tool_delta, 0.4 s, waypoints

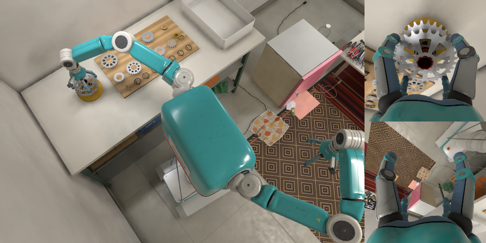R 552 1050 268, 0 100 0, -49 0 87, 126, tips 0 -73 123, 72 0 123, 0 72 123, -72 0 123. L -558 1230 733, 0 100 0, -85 0 -53, 120, tips 0 66 123, 66 0 124, 0 -67 124, -67 0 124. Base. Camera 1332, -1 93 37, 100 1 0

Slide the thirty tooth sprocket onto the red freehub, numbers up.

R499500500500500500500r500500500 L501500505501499500485t500496501i493502501m501507502r507502501 B499500500
